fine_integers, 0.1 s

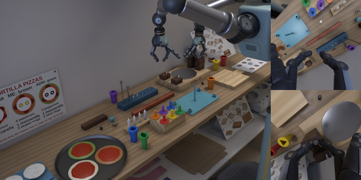R 571 -129 157, 0 0 -100, 49 87 0, 18, tips 0 -19 146, 23 99 132, 0 17 147, -23 98 133. L 478 352 309, 1 0 -100, 64 77 0, 20, tips 0 20 145, 23 -103 129, 0 -18 147, -23 -100 131. Base. Camera -627 1466 949, 68 -56 -47, -66 -74 -8
57119,-12860,15678,7958,30371,32,1841,0,-1903,14563,2303,9928,13222,0,1709,14707,-2303,9774,13341,47772,35192,30855,10696,29470,-38,1994,0,1961,14470,2303,-10267,12892,0,-1803,14684,-2303,-10035,13121,0,0,0

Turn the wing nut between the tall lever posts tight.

57130,-12935,15601,10160,29621,26,329,0,-1614,14468,2303,10243,12894,0,1498,14697,-2303,10238,12871,47804,35159,30851,10701,29479,-22,1991,0,1948,14474,2303,-10306,12946,0,-1831,14715,-2303,-10386,12765,-13,1,4
